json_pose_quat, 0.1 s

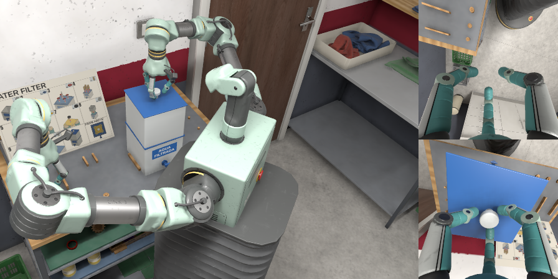R 400 -251 1151, 0 0 -100, 78 63 0, 42, tips 0 -28 146, 27 12 147, -24 18 146. L 456 272 1154, 0 1 -100, -97 -25 0, 43, tips 0 30 146, 25 -15 146, -26 -14 146. Base. Camera -176 812 2065, 23 -69 -68, -91 -40 11
{"right": {"position": [0.400, -0.251, 1.151], "rotation": [0.000, -0.431, -0.902, 0.000], "gripper": 0.042, "thumb": [0.000, -0.028, 0.146], "index": [0.027, 0.012, 0.147], "middle": [-0.024, 0.018, 0.146]}, "left": {"position": [0.456, 0.272, 1.154], "rotation": [0.002, -0.791, 0.612, 0.002], "gripper": 0.043, "thumb": [0.000, 0.030, 0.146], "index": [0.025, -0.015, 0.146], "middle": [-0.026, -0.014, 0.146]}, "base": [0.000, 0.000, 0.000]}

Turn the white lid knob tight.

{"right": {"position": [0.397, -0.252, 1.172], "rotation": [0.001, -0.311, -0.950, 0.000], "gripper": 0.047, "thumb": [0.000, -0.031, 0.147], "index": [0.028, 0.016, 0.147], "middle": [-0.027, 0.016, 0.146]}, "left": {"thumb": [0.000, 0.030, 0.147], "middle": [-0.026, -0.014, 0.147]}}
